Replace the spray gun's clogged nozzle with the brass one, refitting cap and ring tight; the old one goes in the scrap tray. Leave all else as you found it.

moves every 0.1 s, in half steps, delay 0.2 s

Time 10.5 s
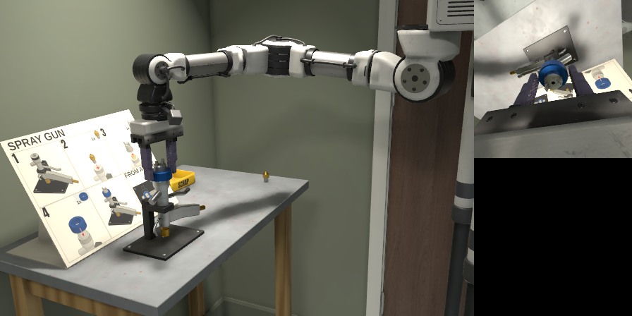C515 R456578509500600500421500439057e526519565

R500500500500614500500
R500500500500614500500
R499500498500616500500
R499500498500616500500e500500500
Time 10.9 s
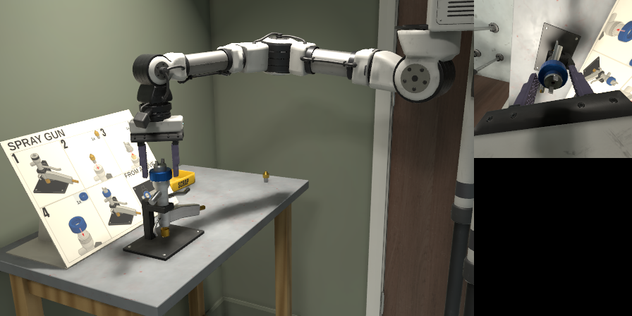C515 R456578509500600500401500516057e526517565

R500500500500616500500
R501500502500616500500
R500500500500616500500
R500500500500616500500
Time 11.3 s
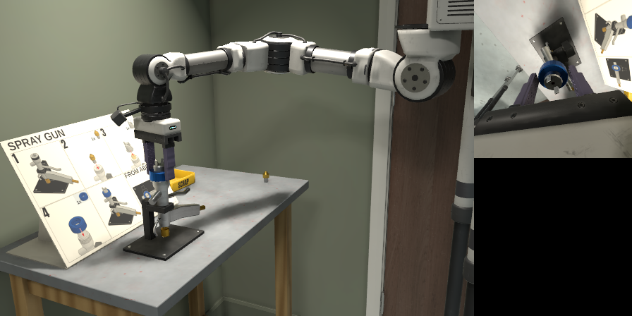C515 R456578509500600500445500584057e526516565

R500500500500616500500
R500500500500616500500
R500500500500614500500
R500500500499614498500
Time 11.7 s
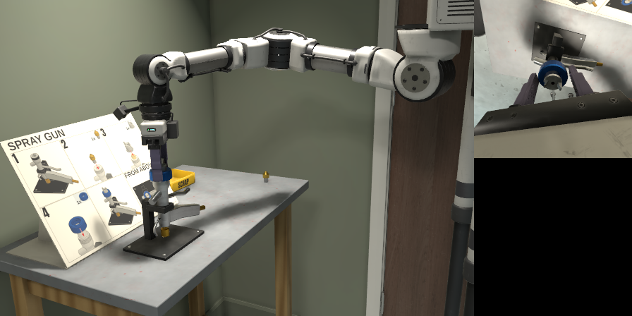C515 R456578509500600500524500597057e527514564

R500500500499608498500
R500498500500570500500
R500500500500528500500
hold
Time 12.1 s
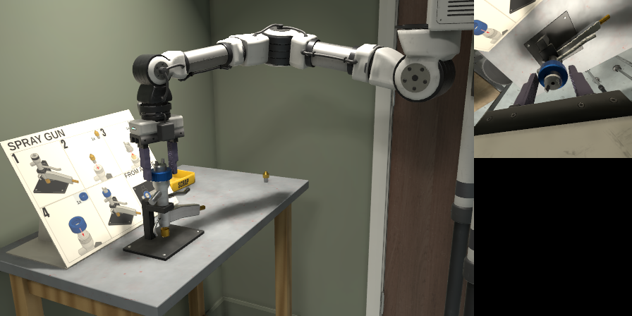C515 R456578509500600500581500559057e527511564

R500500500500500500477
hold
R500500500
hold
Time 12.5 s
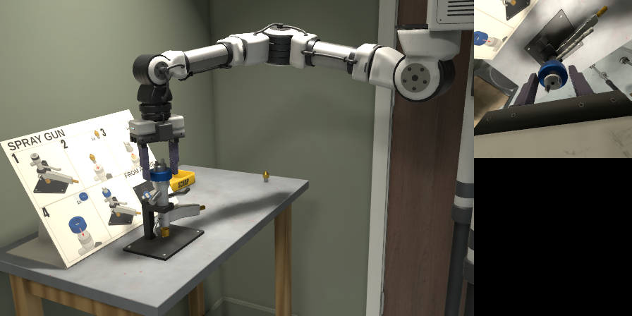C515 R456578509500600500582500557057e527511564

hold
hold
R500500500500492500500
R500500500500454500500
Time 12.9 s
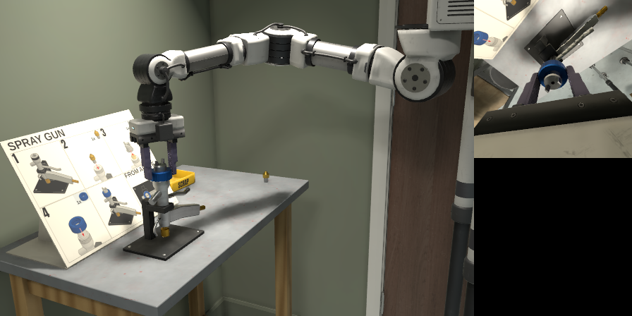C515 R456578509500600500582500557049e527511564

R500500500500412500500
R500500500500390500500
R500500500500386500500
R500500500500384500500
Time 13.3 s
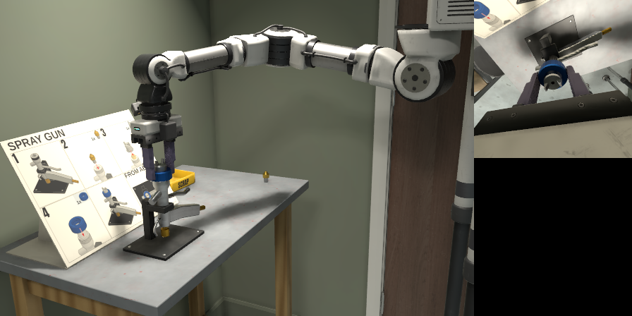C515 R456578509500600500544500590049e527513564

R500500500500384500500
R500502500501384502500
R500502500498384501500
R500502500498384501500
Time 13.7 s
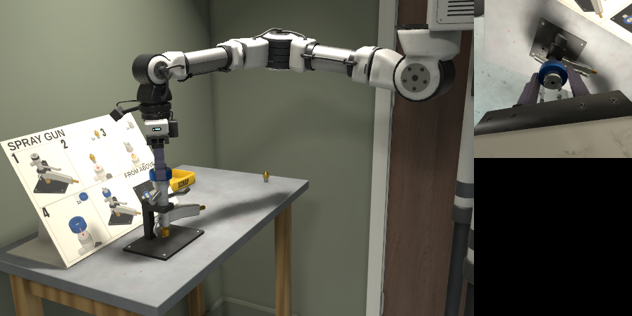C515 R456578509500600500464500593049e526515564

R500502500500384500500
R500502500500384500500
R500502500498384501500
R500502500498384501500
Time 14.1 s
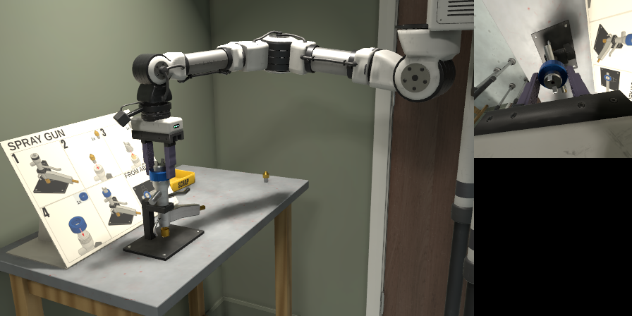C515 R456578509500600500407500537049e526517565

R500502500498384501500
R500502500500384500500
R500502500500384500500
R500502500498384501500
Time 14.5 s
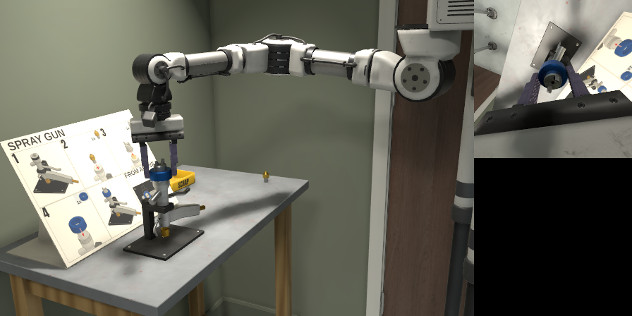C515 R456577509500600500410500457049e526519565

R500502500498384501500
R500502500498386501500
R500502500498386501500
R500502500498384501500
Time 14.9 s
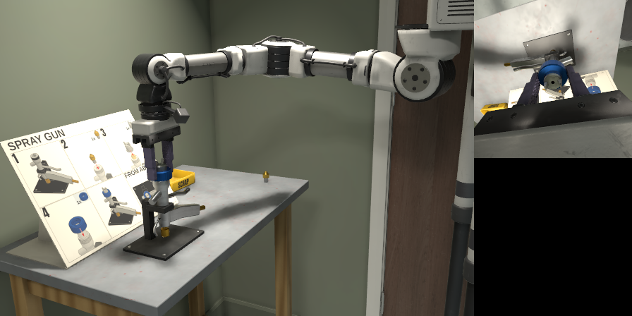C515 R456577509500600501470501405049e526520565

R500502500498390501510
R500502500498430501508
R500502500498472501500
hold
